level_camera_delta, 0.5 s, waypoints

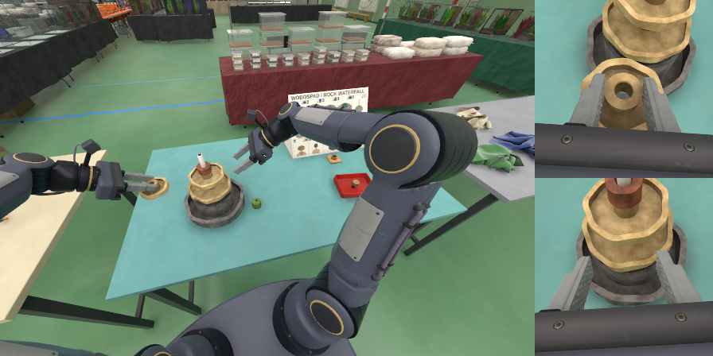R -97 392 433, -76 64 -11, -14 0 99, 60. L -358 409 359, 62 65 45, 59 0 -81, 35. Base. Head -21 47. Camera 606, 0 73 68, 100 0 0

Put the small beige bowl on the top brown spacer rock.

R549591491500500499497 L555397523500500500491 B500500500
